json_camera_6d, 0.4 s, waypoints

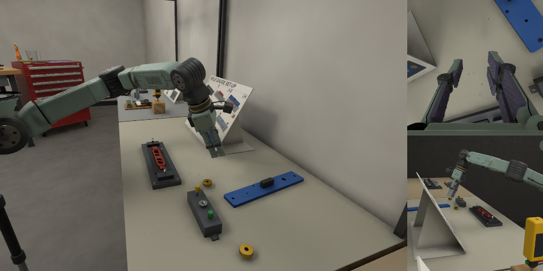R 44 35 698, 34 77 54, -10 60 -79, 39. Camera 1206, 2 -93 -37
{"arm": {"position": [0.044, 0.035, 0.698], "rotation": [0.935, -0.216, -0.282, -0.100, 0.601, -0.793], "gripper": 0.039}}

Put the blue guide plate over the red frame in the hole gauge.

{"arm": {"position": [0.152, 0.064, 0.659], "rotation": [0.766, -0.643, 0.013, 0.384, 0.441, -0.811], "gripper": 0.039}}
